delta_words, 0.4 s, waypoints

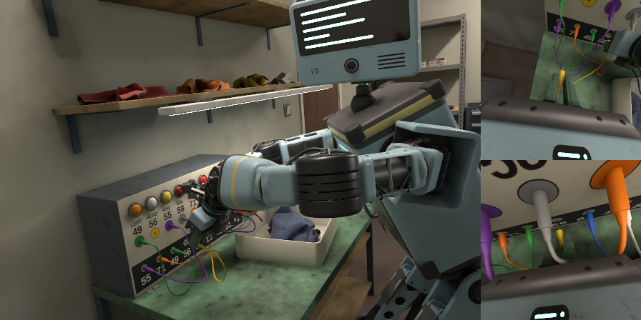R -200 475 1049, -43 86 28, 56 1 83, 11. L -153 379 833, -48 82 32, 56 0 83, 11. Base. Camera 560, -2 20 98, 99 10 0

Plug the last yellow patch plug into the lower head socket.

R left 9 up 1 away 6 close 11 L right 0 close 11
